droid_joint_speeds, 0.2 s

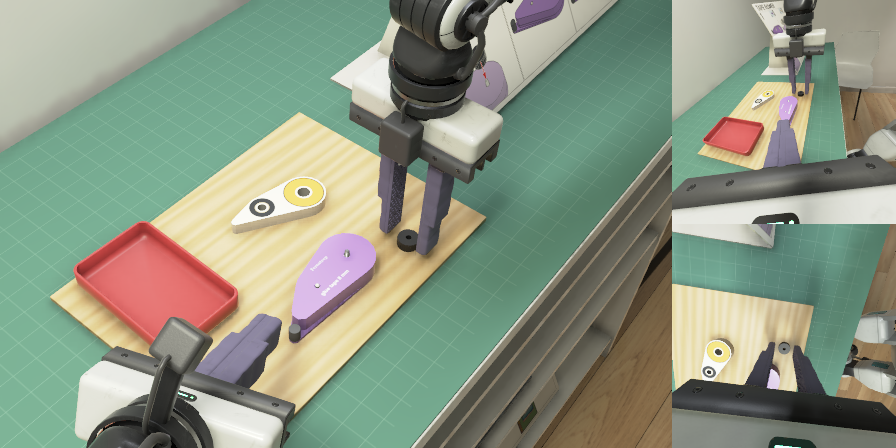R joints 112 56 -115 116 -81 79 -10, 410 -251 30, 0 0 -100, -91 41 0, 34. L joints 79 36 -84 89 -48 49 -62, 490 -44 97, -7 -87 -49, -100 7 0, 0. Torso joints 302. Base. Camera 346 326 652, 16 -66 -73, -97 -26 3

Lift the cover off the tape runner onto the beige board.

[0.15, -0.02, 0.15, -0.06, 0.20, 0.22, -0.03, 0.74, 0.00, 0.00, 0.00, 0.00, 0.00, 0.00, 0.00, 1.00, 0.000, 0.000, 0.000, 0.00]
